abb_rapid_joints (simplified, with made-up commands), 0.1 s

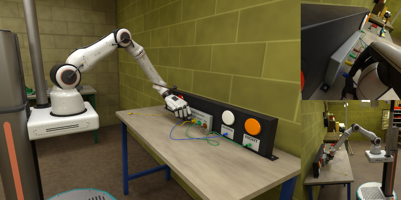R joints -11 52 88 -84 62 133, 751 -42 25, 29 -12 -95, 10 -98 16, 0, tips 28 52 154, 26 78 157, 9 64 89, -14 61 78, -31 60 71. Torso joints 526. Base. Camera 23 -972 452, 44 87 -24, 89 -45 1
MoveAbsJ [-11.4,52.0,88.3,-83.7,61.9,132.8], v10, fine, tool0;
g_MoveTo 0.0;
Set_thumb [27.9,52.2,154.3];
Set_index [26.1,77.7,156.5];
Set_middle [9.4,64.4,88.7];
Set_ring [-14.4,61.4,78.5];
Set_little [-31.4,59.7,71.3];
Set_torso [525.7];
Set_base [0.0,0.0,0.0];

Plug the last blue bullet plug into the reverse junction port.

MoveAbsJ [-11.4,52.5,88.3,-84.1,61.6,133.7], v60, fine, tool0;
g_MoveTo 0.2;
Set_thumb [28.2,59.5,150.3];
Set_index [27.0,72.4,154.2];
Set_middle [9.4,64.4,88.9];
Set_ring [-14.6,61.7,78.1];
Set_little [-31.2,59.5,71.2];
Set_base [0.1,0.0,0.0];
